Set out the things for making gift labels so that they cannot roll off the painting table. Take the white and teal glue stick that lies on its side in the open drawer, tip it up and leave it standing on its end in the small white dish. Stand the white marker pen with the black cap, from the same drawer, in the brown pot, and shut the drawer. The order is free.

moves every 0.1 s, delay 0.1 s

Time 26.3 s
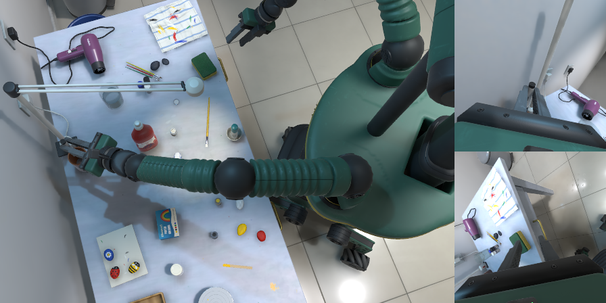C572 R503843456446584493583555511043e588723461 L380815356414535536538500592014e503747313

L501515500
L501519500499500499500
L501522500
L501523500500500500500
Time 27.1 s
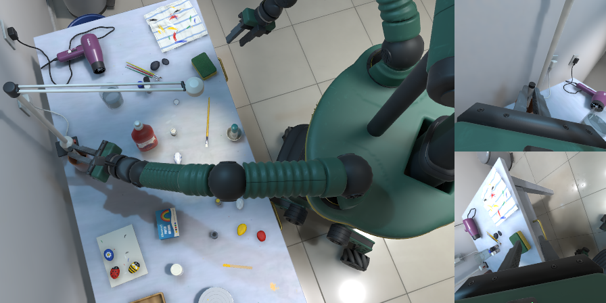C572 R503843456446584493583555511043e588723461 L380833356414536536538500592014e499759315

L502511500
L501507500
L501504500
L502502500
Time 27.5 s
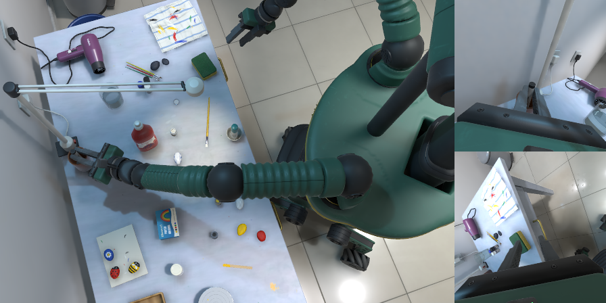C572 R503843456446584493583555511043e588723461 L380838356414536536538500592014e498763315

hold
L501498500
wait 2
L501498500500500500538
hold
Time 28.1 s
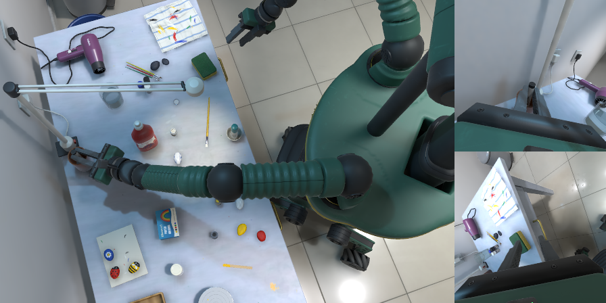C572 R503843456446584493583555511043e588723461 L380839356414536536538500592014e498764315

hold
hold
hold
hold
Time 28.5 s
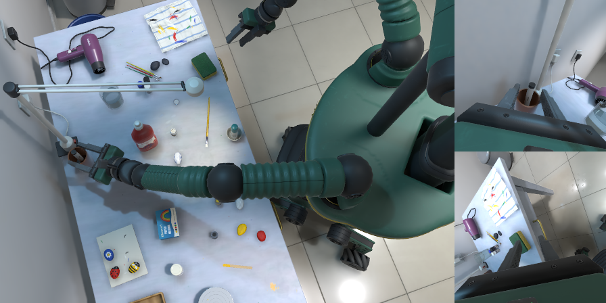C572 R503843456446584493583555511043e588723461 L380839356414536536538500592052e498764315

L504496499
L509494497
L516492494
L522489491
